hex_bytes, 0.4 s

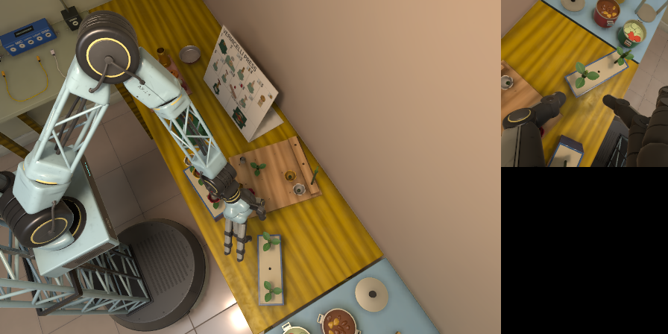R -35 1177 273, 35 87 -34, -53 -12 -84, 67, tips 0 -46 176, 30 125 157, 0 44 178, -30 123 158. Base. Camera 1401, -4 92 39, 100 4 0

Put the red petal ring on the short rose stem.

4B44BB82F95E77A5E98E3800800800800800800800800800800800800800800800
